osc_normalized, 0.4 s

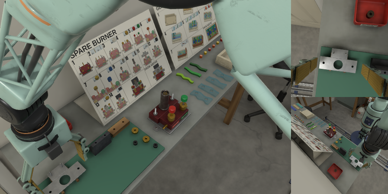R 823 211 57, -1 -1 -100, 0 -100 1, 143. Camera 408 293 753, 46 -51 -73, -74 -67 0

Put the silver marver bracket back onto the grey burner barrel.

[0.000, 0.022, -0.058, 0.000, 0.000, 0.000, -0.62]
